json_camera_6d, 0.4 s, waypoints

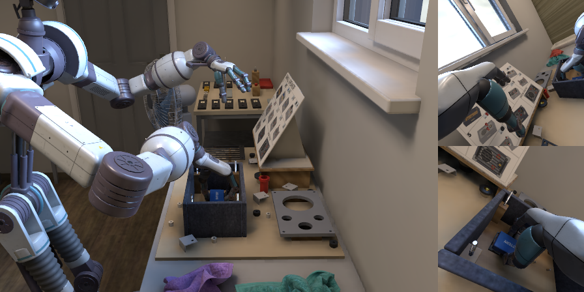R -6 170 1442, -1 92 39, 100 1 0, 44, tips 22 25 153, 34 89 154, 9 89 154. L 60 -212 1698, 34 94 -1, -56 21 80, 119, tips 21 14 152, 30 -130 154, 6 -130 154. Base. Camera 1588, -3 -93 -37
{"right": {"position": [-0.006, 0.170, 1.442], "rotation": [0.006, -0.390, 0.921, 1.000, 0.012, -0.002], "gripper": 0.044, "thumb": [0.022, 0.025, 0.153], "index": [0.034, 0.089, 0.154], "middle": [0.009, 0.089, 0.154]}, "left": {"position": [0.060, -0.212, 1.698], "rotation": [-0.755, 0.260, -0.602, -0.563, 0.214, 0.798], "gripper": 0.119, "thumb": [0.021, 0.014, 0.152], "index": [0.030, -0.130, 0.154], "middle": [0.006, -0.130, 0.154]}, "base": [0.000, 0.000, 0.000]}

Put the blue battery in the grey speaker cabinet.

{"right": {"position": [-0.008, 0.170, 1.444], "rotation": [0.007, -0.360, 0.933, 0.999, -0.038, -0.022], "gripper": 0.029, "thumb": [0.024, 0.049, 0.147], "index": [0.032, 0.077, 0.152], "middle": [0.008, 0.076, 0.150]}, "left": {"position": [0.060, -0.212, 1.698], "rotation": [-0.754, 0.260, -0.602, -0.564, 0.214, 0.798], "gripper": 0.119, "thumb": [0.021, 0.014, 0.152], "index": [0.030, -0.130, 0.154], "middle": [0.006, -0.130, 0.154]}, "base": [0.000, 0.000, 0.000]}
